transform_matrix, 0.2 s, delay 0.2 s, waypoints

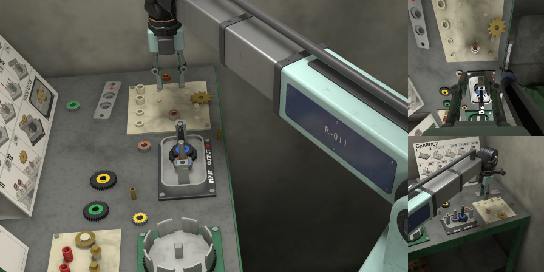R 722 -269 135, 0 0 -100, -79 -61 0, 34. Base. Camera -43 654 934, 47 -63 -62, -83 -56 -5
matrix: 0.607 -0.795 -0.003 0.722 -0.795 -0.607 0.005 -0.269 -0.005 -0.001 -1.000 0.135; gripper: 0.034
base: 0.000 0.000 0.000

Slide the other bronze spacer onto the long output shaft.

matrix: 0.607 -0.794 -0.001 0.803 -0.794 -0.607 0.004 -0.357 -0.004 -0.002 -1.000 0.114
